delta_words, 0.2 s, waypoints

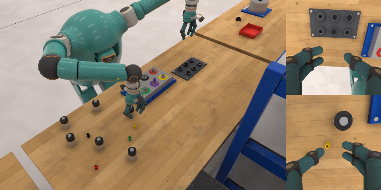R -48 761 668, -1 100 2, 68 -1 73, 34, tips 0 -26 145, 12 25 147, -12 25 147. L 242 629 1139, 0 100 1, -69 0 -73, 40, tips 0 29 145, 12 -28 147, -12 -27 146. Base. Camera 1700, -1 70 72, 100 2 0

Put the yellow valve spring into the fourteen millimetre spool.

R right 1 down 13 near 20 tipnear 1 open 1t500501500i500500500m500500500 L right 0 open 1t500500500i500500500m500500500 B500500500
